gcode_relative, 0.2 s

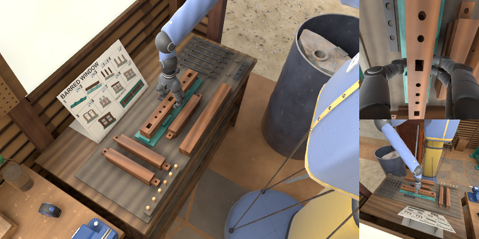R 745 -190 84, -2 2 -100, -99 14 2, 49, tips 0 -36 176, 15 36 178, -15 36 178. Base. Camera 345 604 1239, 22 -51 -83, -91 -41 0

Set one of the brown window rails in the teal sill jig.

G91 G1 X0.6 Y-0.7 Z-3.4 A-0.5 B0.4 C0.1 S34.7
